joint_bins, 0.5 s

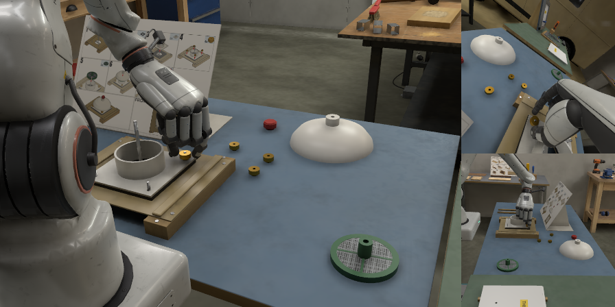R joints -29 23 113 -55 82 118, 500 106 70, 0 1 -100, -7 -100 -1, 11, tips 14 43 177, 31 89 179, 9 63 99, -14 58 88, -30 57 80. Torso joints 522. Base. Camera -228 -405 526, 77 43 -47, 46 -89 -4

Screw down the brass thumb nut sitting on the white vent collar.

128 128 128 128 128 128 0 135 140 127 125 115 125 128 128 128 128 128 128 128 128 128 128 128 128 128
